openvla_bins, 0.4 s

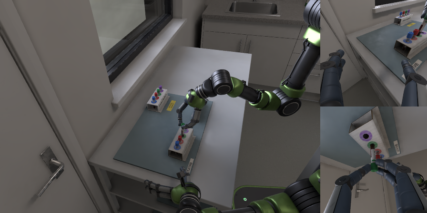R 98 75 904, -40 89 21, 69 44 -57, 8, tips 0 -13 145, 12 12 146, -12 11 147. L 22 257 772, -50 -17 85, 86 -24 45, 126, tips 0 75 145, 12 -74 147, -12 -74 147. Base. Camera 778, -5 -76 -65

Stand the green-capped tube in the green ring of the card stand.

129 147 145 128 128 128 0 128 128 128 128 128 128 128 128 128 128 128 128 128 128 128 255 128 128 128 128 128 128 128 128 128 128 128 128
